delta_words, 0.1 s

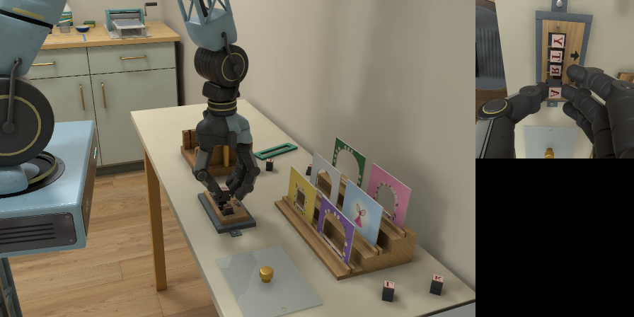R -25 499 903, 2 100 0, 93 -2 36, 13, tips 0 -19 177, 30 24 178, 0 17 179, -30 24 178. Camera 1378, 0 43 90, 100 -1 0

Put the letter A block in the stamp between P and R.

R down 2 cw 1 close 13t500509497i500500501m500485494r500500501
